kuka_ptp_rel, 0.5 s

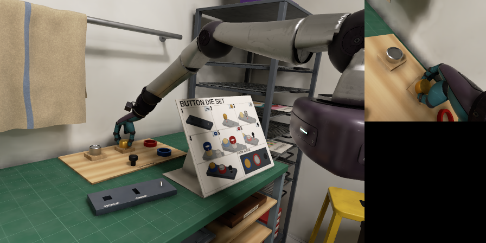R joints 37 87 1 35 29 26 -45, 695 -395 44, -1 0 -100, 97 -25 -1, 36, tips 16 22 124, 24 73 125, 6 73 125, -10 41 57, -22 41 52. Torso joints 871. Base. Camera 267 502 369, 21 -95 -22, -97 -23 7

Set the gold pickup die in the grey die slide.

PTP_REL {A1 -2.83, A2 -16.04, A3 1.42, A4 24.77, A5 1.19, A6 -10.68, A7 1.61}
GRIP(20.9)
SET_ring({ring_x -0.4, ring_y 1.1, ring_z -0.8})
SET_little({little_x -0.5, little_y 1.3, little_z -1.2})
